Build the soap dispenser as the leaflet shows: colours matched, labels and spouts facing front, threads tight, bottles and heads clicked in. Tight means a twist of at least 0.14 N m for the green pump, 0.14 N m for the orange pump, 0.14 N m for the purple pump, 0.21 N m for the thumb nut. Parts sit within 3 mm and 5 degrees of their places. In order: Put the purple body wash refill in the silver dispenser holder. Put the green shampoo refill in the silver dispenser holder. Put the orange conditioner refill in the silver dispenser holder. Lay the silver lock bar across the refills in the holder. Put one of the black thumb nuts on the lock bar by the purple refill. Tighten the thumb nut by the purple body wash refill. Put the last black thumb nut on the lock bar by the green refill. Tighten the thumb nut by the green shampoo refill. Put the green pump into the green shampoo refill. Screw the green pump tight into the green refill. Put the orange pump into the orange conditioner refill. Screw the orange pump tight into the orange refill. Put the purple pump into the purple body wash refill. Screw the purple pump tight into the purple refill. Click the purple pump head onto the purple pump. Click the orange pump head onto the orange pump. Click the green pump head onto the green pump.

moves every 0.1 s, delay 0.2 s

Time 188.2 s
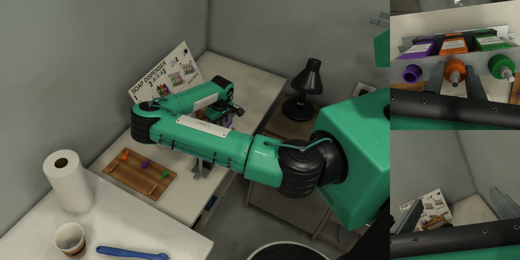C548 R658653529423508563563522574110e769642431 L519749477499600500423499437033e466666406

hold
L499499498500502500510
hold
hold
hold
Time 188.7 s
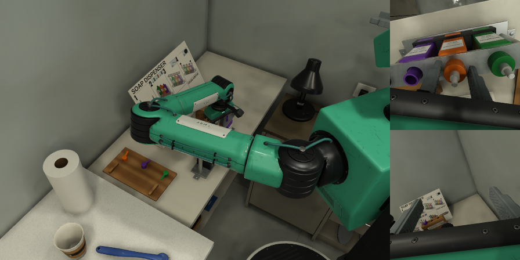C548 R658653529423508563563522574110e769642431 L519749477499600500421499438043e466666406

hold
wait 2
L500486499500499500500
L499471502500497500503
L495461514500486500500e501482506
L492462526500473500500e506482513
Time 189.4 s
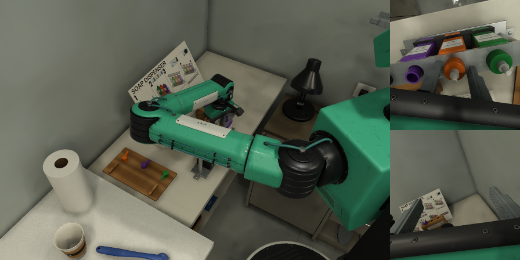C548 R658653529423508563563522574110e769642431 L519744478499600500422499437046e466664405

L489476538500462500500e512490524
L487493545500455500504
L486505547500452500500
L485509547501452500503
L486509545501454501500
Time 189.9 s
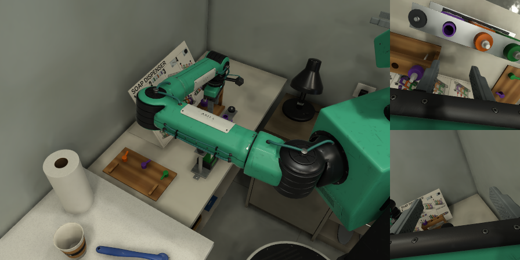C548 R658653529423508563563522574110e769642431 L513735498500600499479499402050e472660416

L487508542501456501500
L489506534501465500500
L492505523501476500500
L495503510501488501500
L498501502
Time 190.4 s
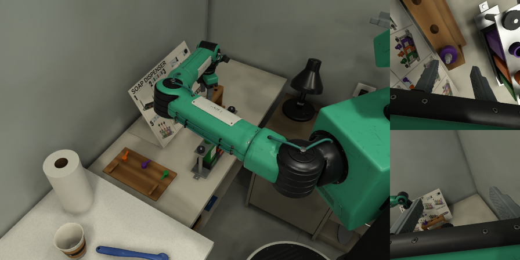C548 R658653529423508563563522574110e769642431 L508739517500600498545498411053e481665430

hold
hold
L499510499501500499500
L500520499
L500526499e505511505
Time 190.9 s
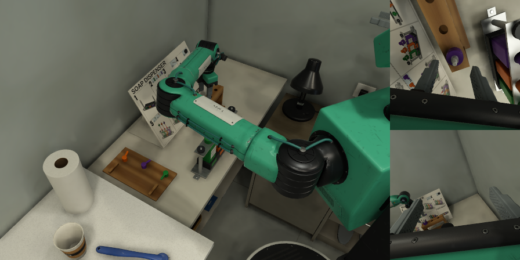C548 R658653529423508563563522574110e769642431 L507740518500600499548499412053e482666430

L500524499
L500519498
L500514498
L499507498
hold
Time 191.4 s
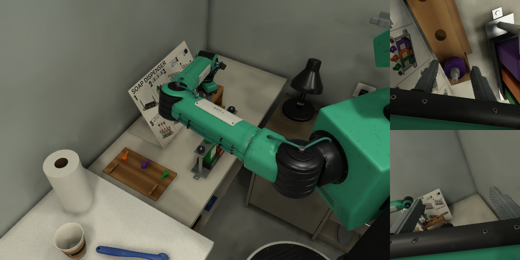C548 R658653529423508563563522574110e769642431 L507752518500600499548499412053e483670431

L500499499
L500499499500500499460
L500499499500500500460
L499499498500500500460
L500499498500500500490
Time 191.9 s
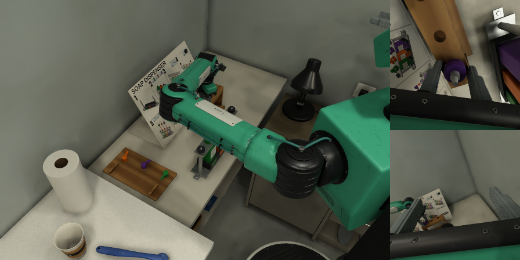C548 R658653529423508563563522574110e769642431 L507753518500600499548499412033e483671431

L499499498500500500490
L500499499501500500490
hold
hold
hold
hold
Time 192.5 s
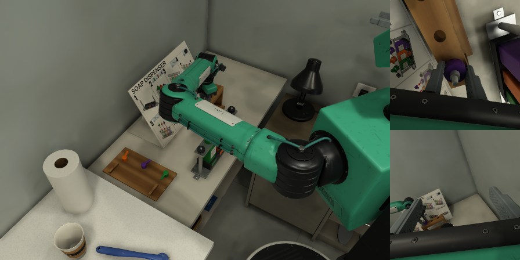C548 R658653529423508563563522574110e769642431 L508752518500600500548500412033e483671431

L499486498
L499470498
L500453499
L500444498
L500438498499498500500
L501438496499495500500
